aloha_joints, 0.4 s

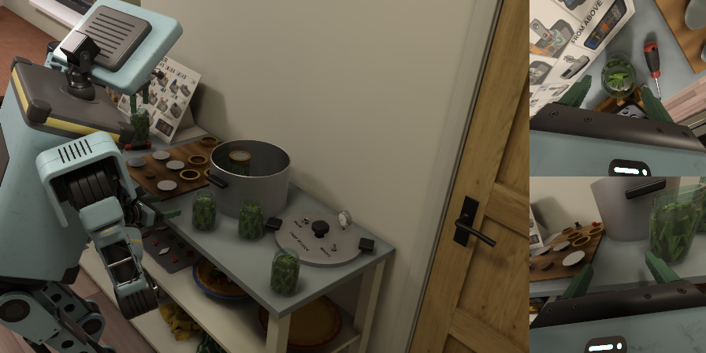R joints 38 12 -85 115 -57 -72 -107, 346 85 52, 92 34 -20, 34 -94 -2, 92. L joints 136 79 -122 68 98 -82 -56, 431 672 142, 0 0 -100, -69 -73 0, 88. Torso joints 436. Base. Camera -151 -1441 1082, 42 76 -49, 89 -44 7
[2.369, 1.386, -2.133, 1.188, 1.702, -1.433, -0.985, 0.80, 0.661, 0.207, -1.486, 2.002, -0.995, -1.265, -1.873, 0.83, 0.436, 0.000, 0.000, 0.000]

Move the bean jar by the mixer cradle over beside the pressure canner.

[2.303, 1.383, -2.139, 1.194, 1.720, -1.361, -0.980, 0.80, 0.661, 0.207, -1.486, 2.002, -0.995, -1.265, -1.873, 0.83, 0.436, 0.000, 0.000, 0.000]
